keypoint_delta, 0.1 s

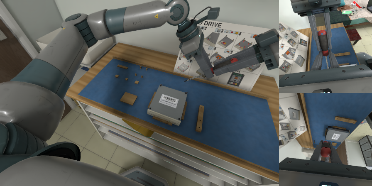R 295 295 365, -63 73 26, -37 1 -93, 31. L 276 318 373, 63 74 -25, -39 1 -92, 25. Camera 510, 0 77 64, 100 0 0

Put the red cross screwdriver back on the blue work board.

R499500501499500492505500508 L500500499504500509496500491
